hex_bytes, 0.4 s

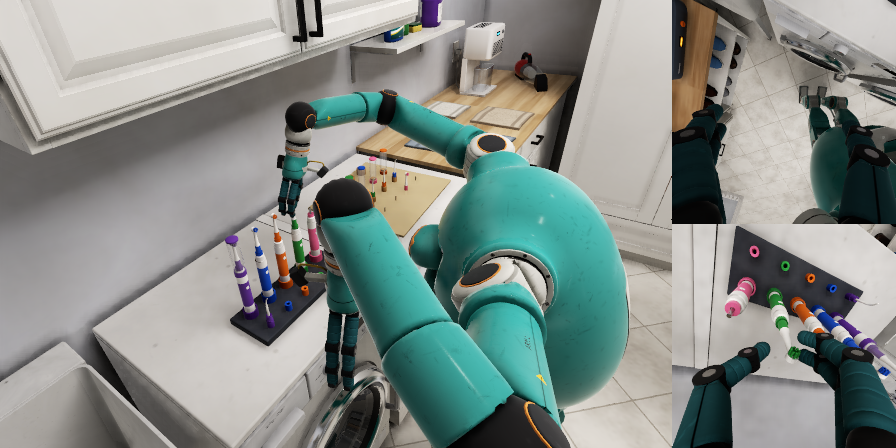R -157 542 904, -22 97 -9, -20 -14 -97, 29, tips 0 -24 145, 12 23 146, -12 22 146. L -11 495 424, 0 100 -1, 27 1 96, 126, tips 0 75 145, 12 -74 147, -12 -74 147. Base. Camera 772, -4 55 83, 100 7 0

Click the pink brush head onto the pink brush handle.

7C67C153B800800800C42800800800800800800800800800800800800800800800000800800800800800800800800800800800800
